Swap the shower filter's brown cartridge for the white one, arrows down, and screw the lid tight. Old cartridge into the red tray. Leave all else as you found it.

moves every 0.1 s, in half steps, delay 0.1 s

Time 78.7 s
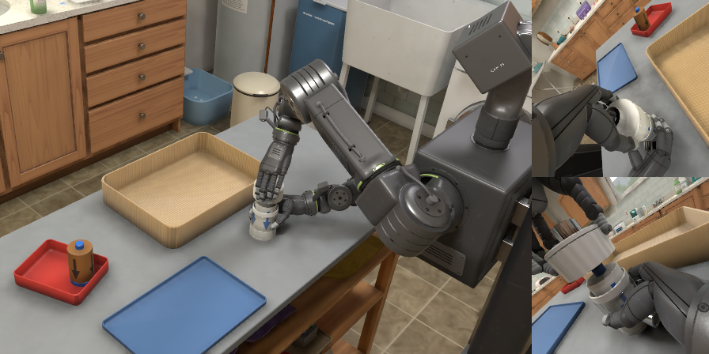C534 R525737555438527427424500565057t513505604i518574605m504575605r489576602l477573591e640705582 L525714557505599511543488590065t512496604i518419606m503419605r489424602l477423591e536626511

L498538496e482540499
L498534496
L499526497
L501518498
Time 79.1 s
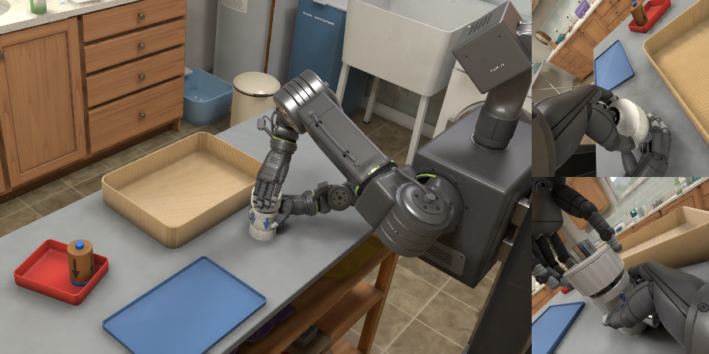C534 R525737555438527427424500565057t513505604i518574605m504575605r489576602l477573591e640705582 L524720557505599511543488590065t512496604i518419606m503419605r489424602l477423591e534632511

L502512497
Lt503459490r500507500
L499502497
L499500497
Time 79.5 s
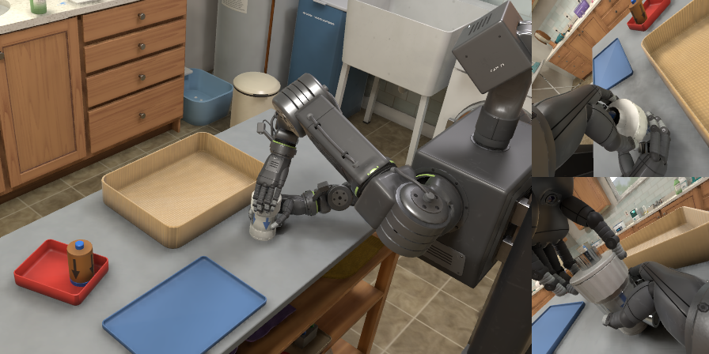C534 R524737555438527427424500565057t513505604i518574605m504575605r490576602l477573592e640705582 L524722557505599510543488590065t512496604i518419606m503419605r489424602l477423591e534633512

Rt502540490i499481498r501494500l500497501
Rm500489498 Lt503461492i499523500m501513499
Lt503463493i499522500m501512499r501506500
Rt502539491m500489499 Lt503465494i499521500
Rt501538492i499482499 L499500497502502501500t503467495i499519501m501511500
L499500497502522501500t502468496e485506491
L501502498501546498500i499518501m501510500r501505500e475506483
L501502498501584498500t502465494i499519500m501511499r501506500e453510465
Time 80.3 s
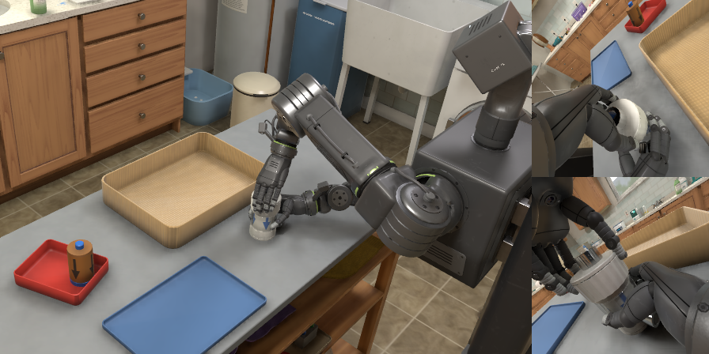C534 R525737555438527427424500565057t513506604i517575605m503576605r490576602l477573592e640705582 L524722557505599510549488587065t513497604i517419606m503419605r489424602l477423591e533633511

L502502501501618498500t502459491i499523499m501512499e445508455
L502500501502640501500t502458491
L504500500502648501500e450486447
Rt501538491i500480499 L505502499500650500500i500523500m501512500e440498433
